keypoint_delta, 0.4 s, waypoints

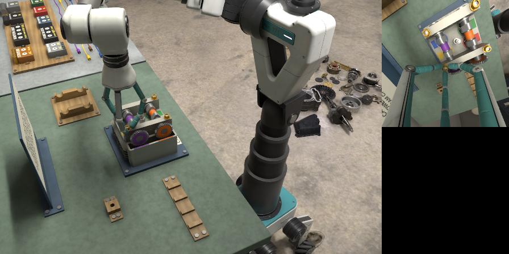R -173 646 709, 0 100 0, 86 0 -52, 16, tips 0 -14 198, 12 8 199, -13 7 199. Camera 777, 0 68 74, 100 0 0

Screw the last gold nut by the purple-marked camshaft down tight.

R500500500496501461504501541t500498501i502501500m498501500
